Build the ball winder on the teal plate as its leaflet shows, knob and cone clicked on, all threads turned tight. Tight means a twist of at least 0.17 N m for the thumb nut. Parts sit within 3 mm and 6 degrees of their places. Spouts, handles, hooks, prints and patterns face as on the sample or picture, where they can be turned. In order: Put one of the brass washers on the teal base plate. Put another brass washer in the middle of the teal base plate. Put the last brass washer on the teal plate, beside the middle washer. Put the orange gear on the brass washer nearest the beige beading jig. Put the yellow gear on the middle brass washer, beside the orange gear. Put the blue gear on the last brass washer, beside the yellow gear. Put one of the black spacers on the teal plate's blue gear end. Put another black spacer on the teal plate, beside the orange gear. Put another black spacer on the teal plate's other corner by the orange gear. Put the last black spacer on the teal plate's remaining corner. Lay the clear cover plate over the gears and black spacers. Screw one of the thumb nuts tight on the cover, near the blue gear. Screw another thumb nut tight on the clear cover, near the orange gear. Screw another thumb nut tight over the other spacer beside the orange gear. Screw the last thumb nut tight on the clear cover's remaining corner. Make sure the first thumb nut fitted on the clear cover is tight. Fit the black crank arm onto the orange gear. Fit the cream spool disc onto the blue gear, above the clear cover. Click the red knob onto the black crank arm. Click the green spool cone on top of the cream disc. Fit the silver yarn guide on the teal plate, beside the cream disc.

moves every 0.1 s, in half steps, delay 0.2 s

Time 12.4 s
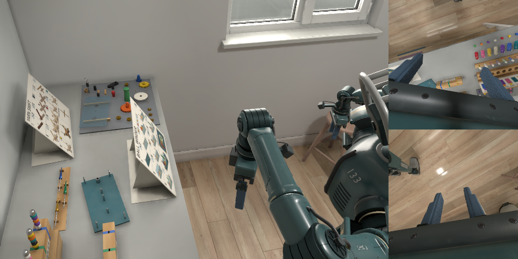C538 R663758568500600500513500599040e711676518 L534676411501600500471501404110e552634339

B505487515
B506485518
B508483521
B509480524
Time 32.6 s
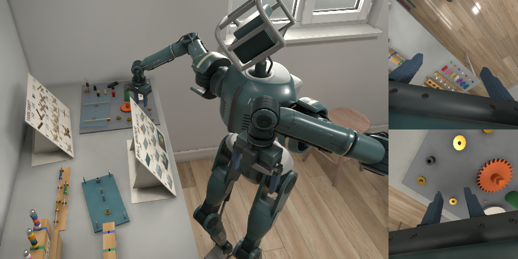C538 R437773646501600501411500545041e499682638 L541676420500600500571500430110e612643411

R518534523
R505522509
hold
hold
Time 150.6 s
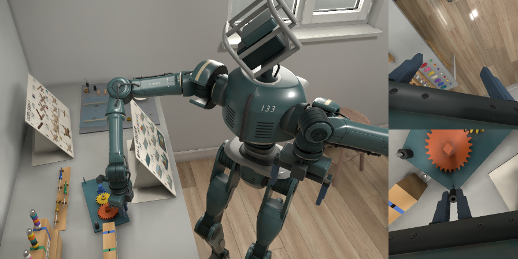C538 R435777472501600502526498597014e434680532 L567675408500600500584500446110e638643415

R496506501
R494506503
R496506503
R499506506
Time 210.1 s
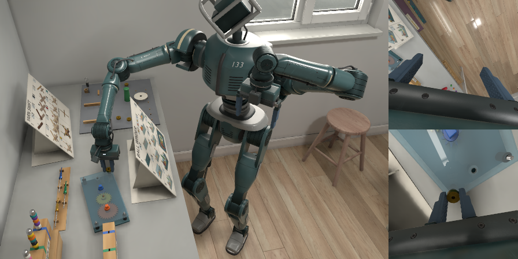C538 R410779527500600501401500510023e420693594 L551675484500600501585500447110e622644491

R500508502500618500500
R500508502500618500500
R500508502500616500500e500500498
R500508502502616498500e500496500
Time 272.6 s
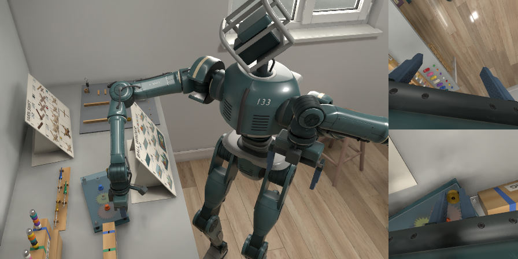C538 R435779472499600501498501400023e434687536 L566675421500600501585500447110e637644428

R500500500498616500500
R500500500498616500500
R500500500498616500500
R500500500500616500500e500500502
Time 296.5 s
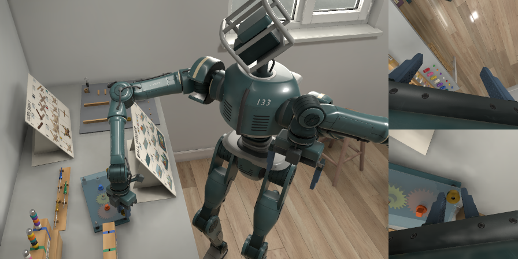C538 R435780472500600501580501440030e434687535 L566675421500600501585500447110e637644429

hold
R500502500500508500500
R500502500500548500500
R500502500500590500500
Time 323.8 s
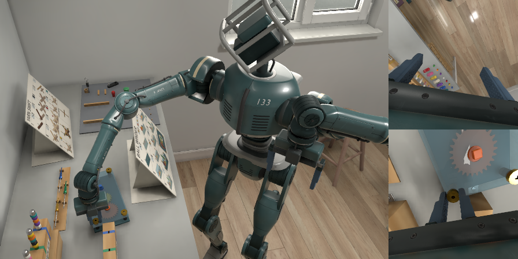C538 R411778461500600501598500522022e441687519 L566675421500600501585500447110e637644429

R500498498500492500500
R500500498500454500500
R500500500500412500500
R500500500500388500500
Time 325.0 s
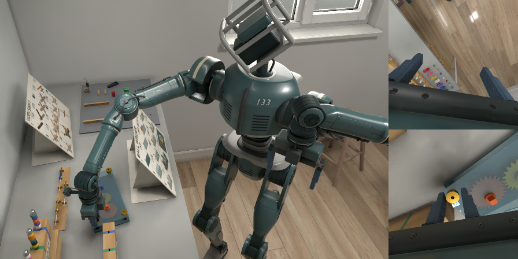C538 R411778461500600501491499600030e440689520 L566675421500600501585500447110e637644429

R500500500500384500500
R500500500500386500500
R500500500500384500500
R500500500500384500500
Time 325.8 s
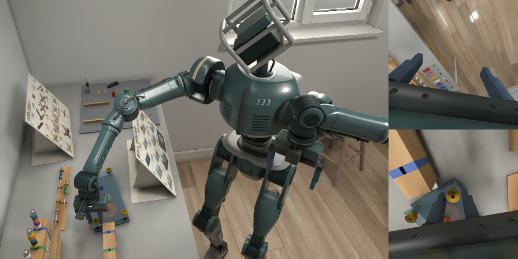C538 R411778461500600501402500482030e440691521 L566675421500600501585500447110e637644429

R500500500500386500500
R500498498500386500500
R500500500500384500500
R498500500500384500500
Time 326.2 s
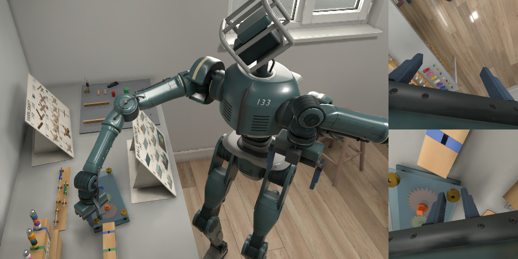C538 R411779461500600501447500415030e440691522 L566675421500600501585500447110e637644429

R500500500500384500500
R500500500500384500500
R500500500500392500500
R500502500502430500500
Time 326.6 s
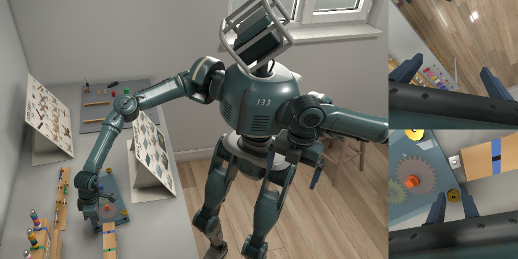C538 R411778461500600501526501404030e440692522 L566675421500600501585500447110e637644429

hold
R502500500500496500500
R500498500500500500471
hold
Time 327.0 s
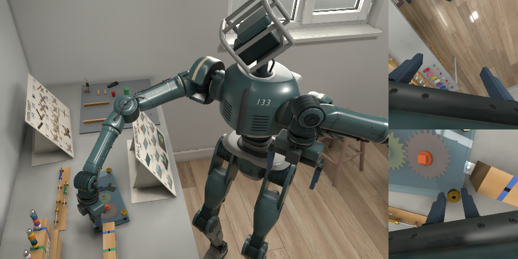C538 R411779461500600501571501429030e440693522 L566675421500600501585500447110e637644429

hold
hold
hold
hold
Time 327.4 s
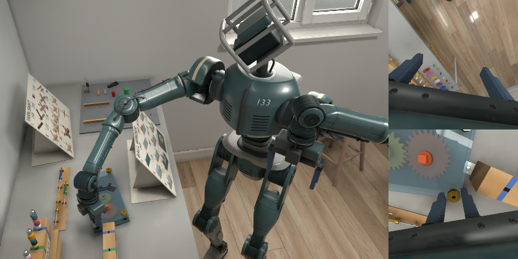C538 R411778461500600501571501429030e440693522 L566675421500600501585500447110e637644429

hold
hold
R500500502500508500500
R500500502500546500500
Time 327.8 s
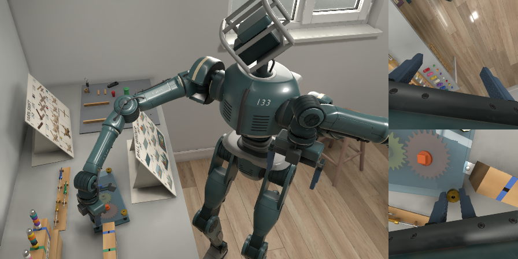C538 R411778461500600501571501429023e440693522 L566675421500600501585500447110e637644429

R500500502500588500500
R500500502500610500500e499494496
R500500500500616500500
R500500500500616500500
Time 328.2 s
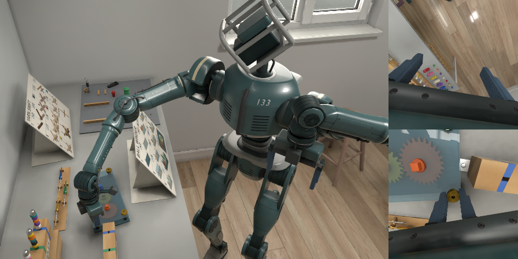C538 R411778461500600501546501411023e440693522 L566675421500600501585500447110e637644429

R500500502500616500500
R500500502500616500500
R500500502500616500500
R500500500500616500500e501490496
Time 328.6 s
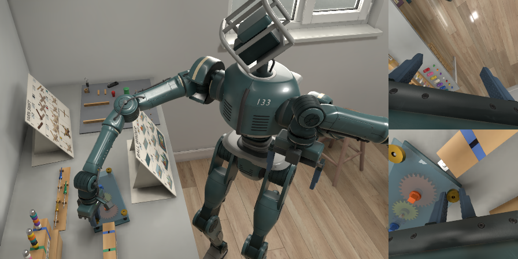C538 R411778461500600501465501406023e440692522 L566675421500600501585500447110e637644429

R500500500500616500500
R500500500500616500500
R500500500500616500500
R500500502500616500500
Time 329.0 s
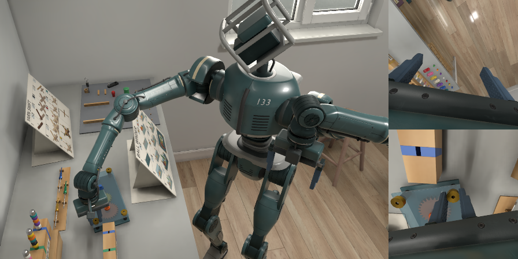C538 R411778461500600501407501462023e440691521 L566675421500600501585500447110e637644428

R500500502500616500500
R500500502502616500500
R498500502502616500500
R498500502500616500500
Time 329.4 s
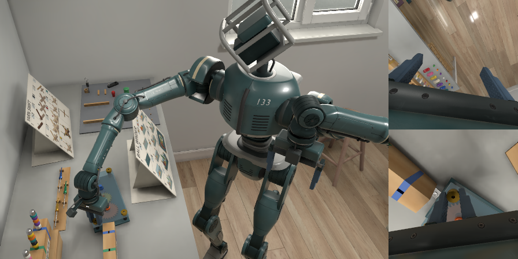C538 R411779461500600500410500543023e440690521 L566675421500600501585500447110e637644428

R498500502500616502500
R498500502502616500500e503490491
R498500502502616500500
R498500502502616500500
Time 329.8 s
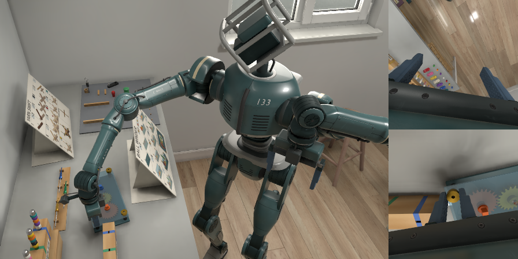C538 R411779461500600501471499596023e440689521 L566675421500600501585500447110e637644429

R498500502500616502500
R498500502502616500500
R498500502502616500500
R500500502500616500500
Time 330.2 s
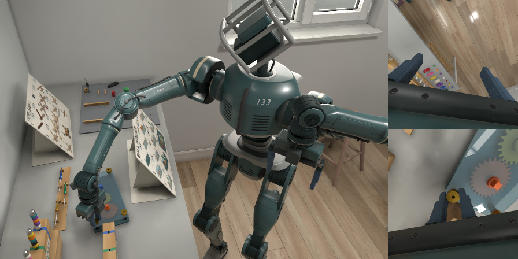C538 R411778461500600500551500586023e440688520 L566675421500600501585500447110e637644428

R500500502500608500510
R500500502502570500508
R500500500500528500500
hold
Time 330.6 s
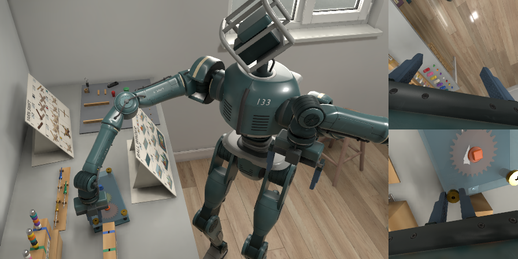C538 R411779461500600501598500522027e441687519 L566675421500600501585500447110e637644428

hold
hold
hold
hold
R502500498
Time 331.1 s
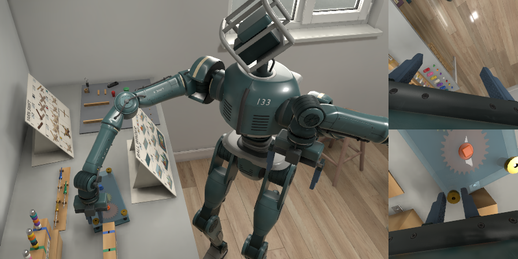C538 R411779461500600501600500510030e441687519 L566675421500600501585500447110e637644428

hold
hold
hold
R500500500500454500500
R500500500500408500500
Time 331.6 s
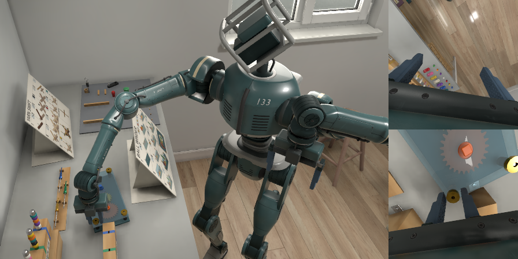C538 R411779461500600501599500510030e441687519 L566675421500600501585500447110e637644428

R500500500500386500500
R500500500500384500500
R498500500500384500500
R500500500500386500500
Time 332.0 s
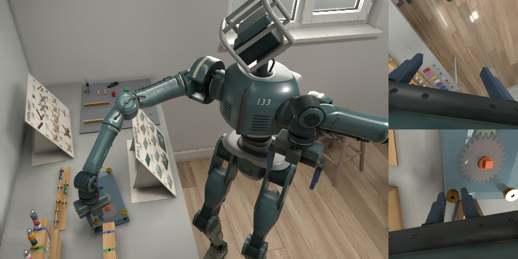C538 R411779461500600501575499566030e441688519 L566675421500600501585500447110e637644428

R500500500500384500500e500500500
R500500500500384500500
R500500498498384500500
R500500500500384500500
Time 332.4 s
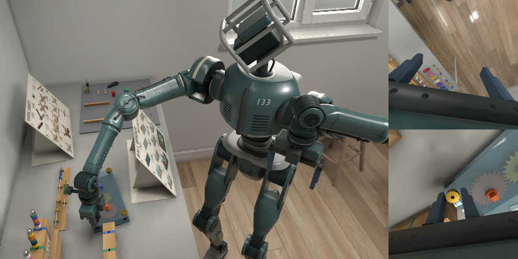C538 R411779461500600501502499600030e440689520 L566675421500600501585500447110e637644428

R500500500500384500500
R500500500500384500500
R500500500500384500500
R500500500500384500500
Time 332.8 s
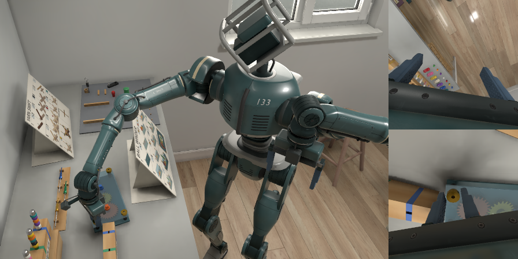C538 R411779461500600501427499569030e440690520 L566675421500600501585500447110e637644428

R500500500500384500500
R500500500500384500500
R500500500500384498500
R500500500500384500500e500498498
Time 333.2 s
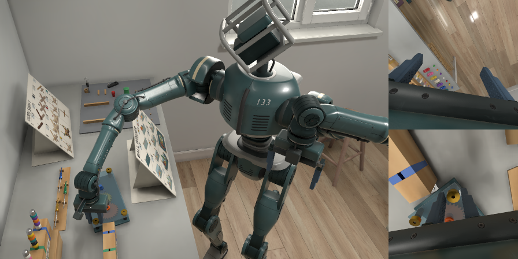C538 R411779461500600501400500492030e440691521 L566675421500600501585500447110e637644428

R500500500500386500500
R500498498500384500500
R500500500500384500500
R500500500500384500500
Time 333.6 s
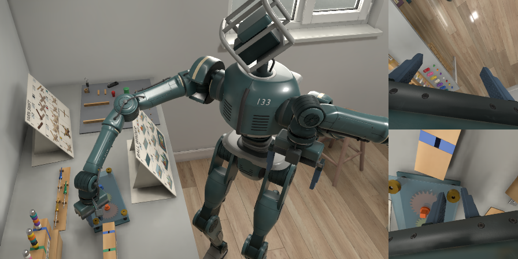C538 R411779461500600501438501422030e440691521 L566675421500600501585500447110e637644428

R500500500500384500500
R500500500500384500500
R500500500500386500500
R500502500500392500500
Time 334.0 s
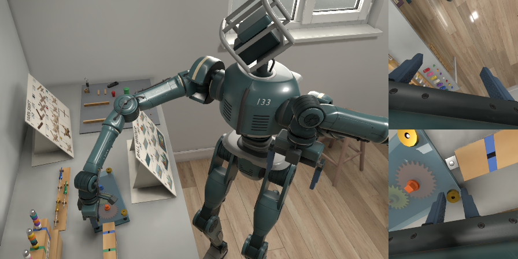C538 R411778461500600501517501401030e440692522 L566675421500600501585500447110e637644428

R500500500500430500500
R500500500500472500500
hold
R500500500500500500470
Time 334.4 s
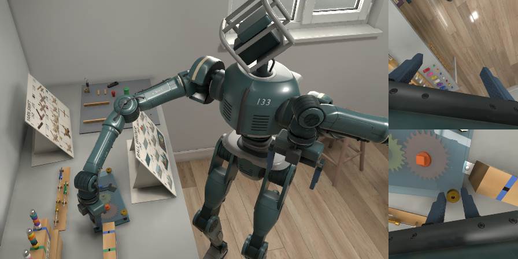C538 R411779461500600501571501429030e440693522 L566675421500600501585500447110e637644428

hold
hold
hold
R500500500500508500500
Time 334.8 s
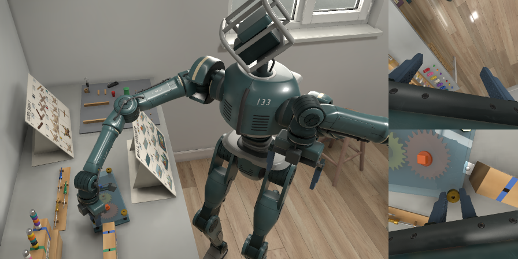C538 R411779461500600501571500430023e440693523 L566675421500600501585500447110e637644428

R500500500500546500500
R500500500500588500500
R500500500500612500500e499494494
R500500500500616500500
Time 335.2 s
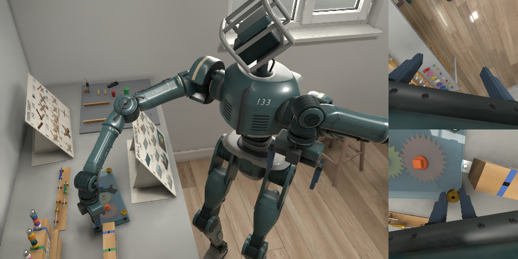C538 R411779461500600501554501416023e440693523 L566675421500600501585500447110e637644428

R500500500500616500500
R500500500500616500500
R500500500500616500500
R500500500500616500500
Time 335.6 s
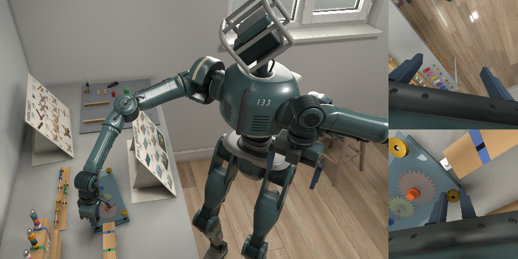C538 R411779461500600501475501403023e440692522 L566675421500600501585500447110e637644429

R500500500500616500500e501492496
R500500500500616500500
R500500500500616500500
R500500500500616500500
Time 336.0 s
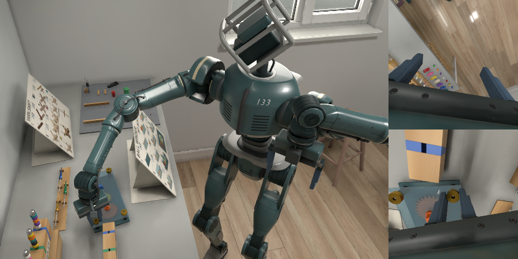C538 R411779461500600501412500453023e440691521 L566675421500600501585500447110e637644429

R500500500500616500500
R500500500500616500500
R500500502500616500500
R500500502500616500500e499492496
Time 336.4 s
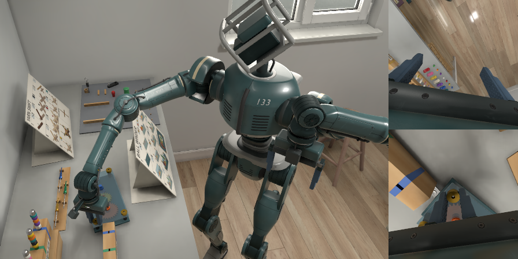C538 R411779461500600501406500534023e440691521 L566675421500600501585500447110e637644429

R500500502500616500500
R500500500500616500500
R500500500500616500500
R500500502500616500500
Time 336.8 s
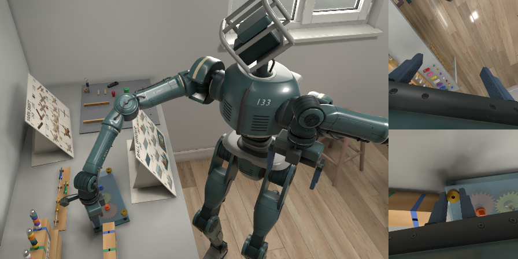C538 R411779461500600501461499592023e440690520 L566675421500600501585500447110e637644429

R500500502500616500500
R500500502500616500500
R500500502500616500500
R500500502500616500500e501488494
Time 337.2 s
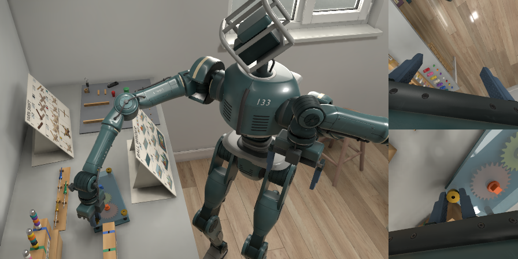C538 R411779461500600501542499591023e440689520 L566675421500600501585500447110e637644429

R500500502500616500500
R500500502502608500510
R500500502502570500507
hold
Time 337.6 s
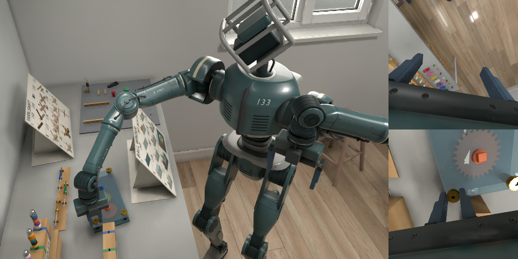C538 R411779461500600500595500531023e441687519 L566675421500600501585500447110e637644429

hold
hold
hold
R500500498500454500500
R500500500500408500500
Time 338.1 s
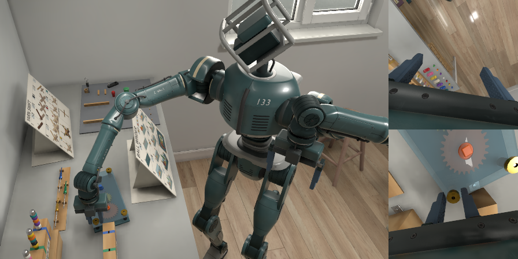C538 R411779461500600501599500510030e441687518 L566675421500600501585500447110e637644429

R500500500500386500500
R500500500500386500500
R500500500500384500500
R500500500498384500500
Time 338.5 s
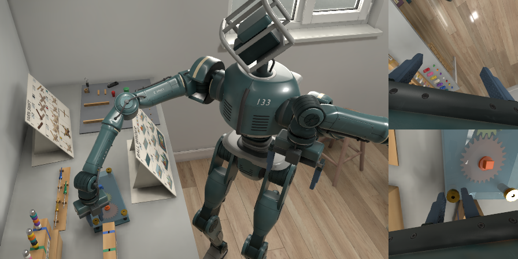C538 R411779461500600501575499566030e441688519 L566675421500600501585500447110e637644428

R500500500500384500500
R500500500500384500500
R500500500500384500500
R500500500500384500500
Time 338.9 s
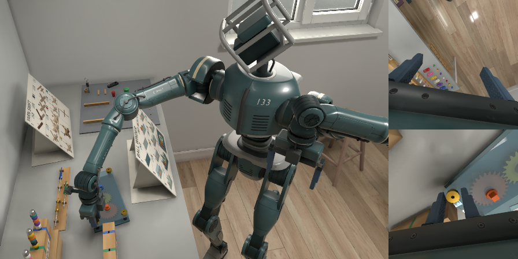C538 R411779461500600501502499600030e440689520 L566675421500600501585500447110e637644428

R500500500500384500500
R500500500500384500500e500500498
R500500500500384498500
R500498498500384500500
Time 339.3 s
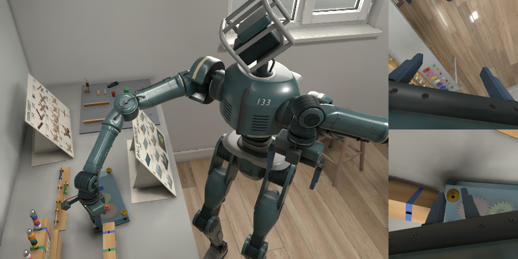C538 R411779461500600501427499568030e440690521 L566675421500600501585500447110e637644429

R500500500500386500500
R500500500500386500500
R500502500500384500500
R500500500500384500500
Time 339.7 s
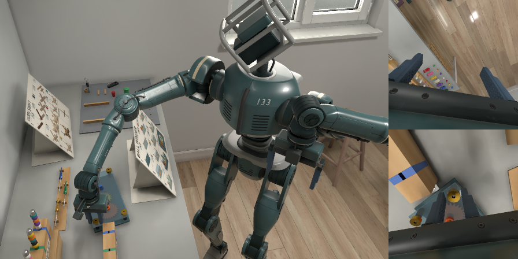C538 R411779461500600501400500493030e440691521 L566675421500600501585500447110e637644428

R500500500500384500500
R500498500500384500500
R500500500500384500500
R500500500500384500500
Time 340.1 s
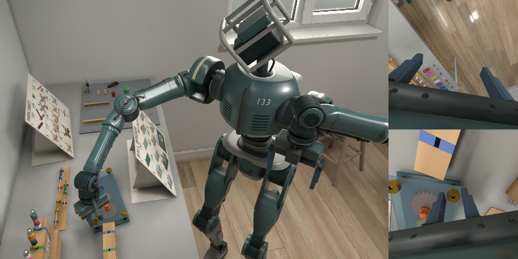C538 R411779461500600501438501421030e440692522 L566675421500600501585500447110e637644428

R500500500500384500500
R500500500500384500500e500498498
R500500500500384500500
R500500498500392500500
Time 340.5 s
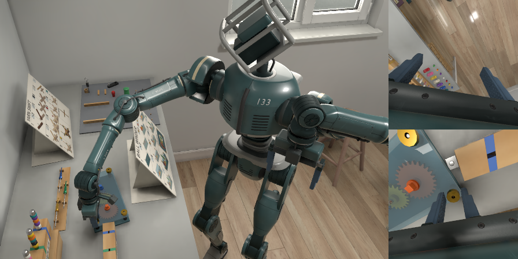C538 R411779461500600501517501401030e440693522 L566675421500600501585500447110e637644428

R500502500500430500500
hold
R500500500500496500500
R500498500500500500470
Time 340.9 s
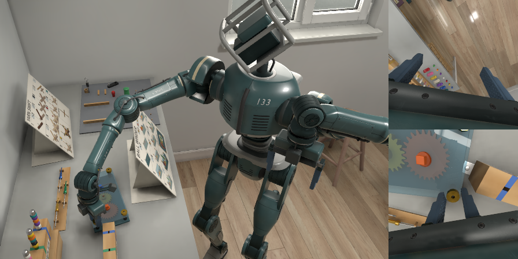C538 R411779461500600501571500429030e440693522 L566675421500600501585500447110e637644428

hold
hold
hold
R500500500500508500500
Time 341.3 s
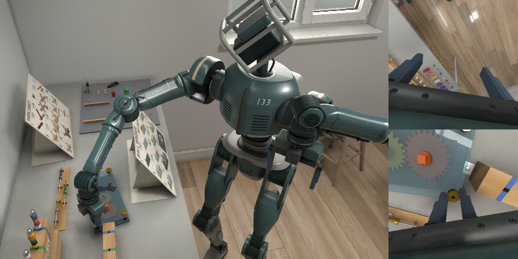C538 R411779461500600501571500430023e440693522 L566675421500600501585500447110e637644428

R500500500500546500500
R500500500500588500500
R500500500500612500500
R500500500500616500500
